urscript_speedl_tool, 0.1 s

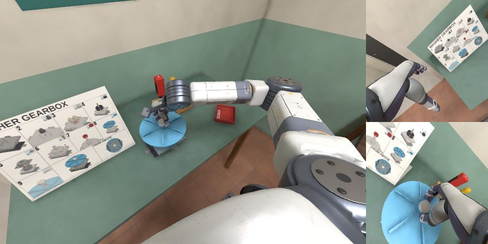R -91 442 401, 0 100 0, -62 0 78, 42, tips 15 19 124, 23 75 125, 6 77 125, -10 40 66, -22 39 60. L -541 208 -50, 0 100 0, 47 0 -88, 96, tips 15 12 123, 21 -106 124, 4 -106 125, -13 -107 122, -28 -104 102. Base. Head -28 48. Camera 595, 0 74 67, 100 0 0

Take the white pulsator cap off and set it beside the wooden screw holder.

speedl(in_tool([0.000, 0.001, 0.004, 0.00, 0.00, 0.00]), a=5) # right
rq_move(161) # right
set_thumb([0.001, 0.020, -0.002]) # right
set_index([0.000, 0.000, 0.000]) # right
set_middle([0.000, -0.010, 0.000]) # right
set_ring([0.000, 0.000, 0.000]) # right
set_little([0.000, 0.000, 0.000]) # right
speedl(in_tool([0.000, 0.000, 0.000, 0.00, 0.00, 0.00]), a=5) # left
rq_move(0) # left
set_thumb([0.000, 0.000, 0.000]) # left
set_index([0.000, 0.000, 0.000]) # left
set_middle([0.000, 0.000, 0.000]) # left
set_ring([0.000, 0.000, 0.000]) # left
set_little([0.000, 0.000, 0.000]) # left
set_base([0.000, 0.000, 0.00])
set_head([0.00, 0.00])
